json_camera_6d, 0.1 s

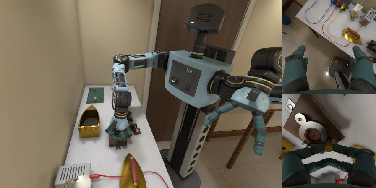R -117 225 729, -16 92 35, 85 31 -42, 10, tips 19 -14 107, 19 12 107, -19 4 106, -19 -4 106. L 253 112 415, -40 91 14, -73 -41 55, 112, tips 19 66 131, 19 -66 131, -19 -66 131, -19 66 131. Base. Camera 583, 10 -88 -46
{"right": {"position": [-0.117, 0.225, 0.729], "rotation": [0.496, -0.232, 0.837, 0.853, 0.311, -0.419], "gripper": 0.010, "thumb": [0.019, -0.014, 0.107], "index": [0.019, 0.012, 0.107], "middle": [-0.019, 0.004, 0.106], "ring": [-0.019, -0.004, 0.106]}, "left": {"position": [0.253, 0.112, 0.415], "rotation": [-0.554, -0.119, -0.824, -0.729, -0.407, 0.549], "gripper": 0.112, "thumb": [0.019, 0.066, 0.131], "index": [0.019, -0.066, 0.131], "middle": [-0.019, -0.066, 0.131], "ring": [-0.019, 0.066, 0.131]}, "base": [0.000, 0.000, 0.000]}

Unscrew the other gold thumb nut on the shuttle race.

{"right": {"position": [-0.104, 0.225, 0.727], "rotation": [-0.124, -0.349, 0.929, 0.989, 0.031, 0.144], "gripper": 0.000, "thumb": [0.019, 0.004, 0.090], "index": [0.019, -0.012, 0.079], "middle": [-0.019, -0.018, 0.079], "ring": [-0.019, 0.017, 0.079]}, "left": {"position": [0.252, 0.112, 0.415], "rotation": [-0.555, -0.119, -0.824, -0.730, -0.406, 0.550], "gripper": 0.112, "thumb": [0.019, 0.066, 0.131], "index": [0.019, -0.066, 0.131], "middle": [-0.019, -0.066, 0.131], "ring": [-0.019, 0.066, 0.131]}, "base": [0.000, 0.000, 0.000]}
